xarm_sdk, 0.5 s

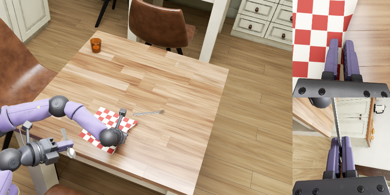R 435 121 258, 51 79 -34, 24 24 94, 3. L 507 392 23, 5 71 -71, 99 -11 -4, 9. Camera 792 -330 1056, -19 67 -72, 93 35 8
right.set_servo_cartesian([435.0, 121.0, 258.4, 109.7, -3.8, 146.2])
right.set_gripper_position(33)
left.set_servo_cartesian([507.0, 391.6, 22.9, -176.4, -45.0, 81.1])
left.set_gripper_position(112)

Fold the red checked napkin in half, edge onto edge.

right.set_gripper_position(5)
left.set_servo_cartesian([503.1, 392.1, 30.9, -178.3, -45.3, 82.4])
left.set_gripper_position(0)
